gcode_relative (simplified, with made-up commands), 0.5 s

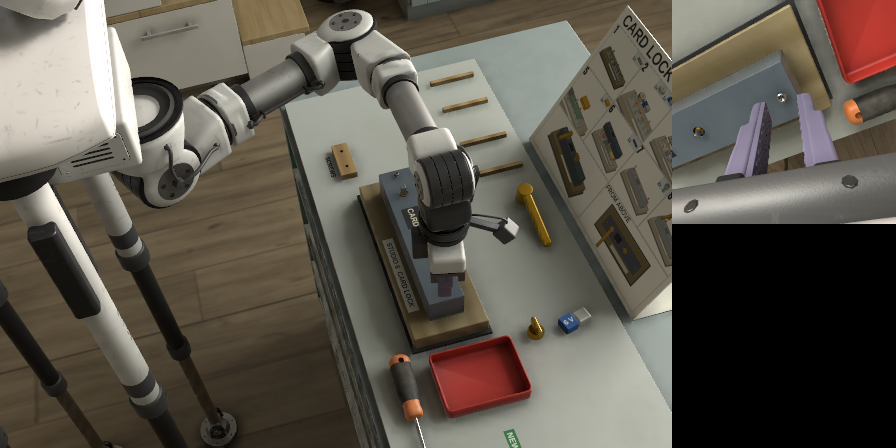R 607 -213 980, 0 1 -100, -23 -97 -1, 23. Base. Camera 374 -912 2013, 8 64 -77, 97 -24 -10

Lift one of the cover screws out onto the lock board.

G91 G1 X1.4 Y2.0 Z-22.7
